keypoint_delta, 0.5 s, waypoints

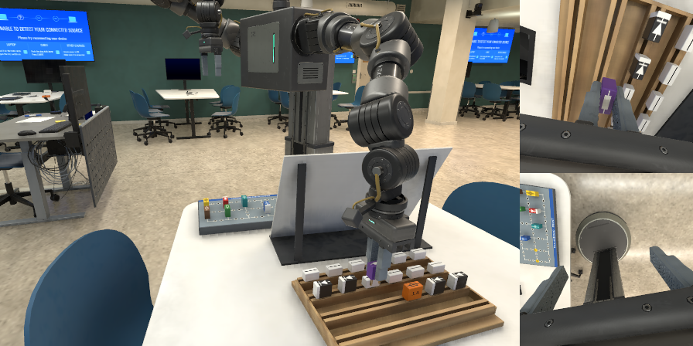R -185 24 1267, 0 100 0, -53 0 85, 110. L 224 370 513, 0 100 -1, -31 1 95, 16. Base. Camera 479, 0 32 95, 100 0 0

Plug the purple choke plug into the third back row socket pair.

R499500500500500499500501499 L310482556504500487498500519 B500500500
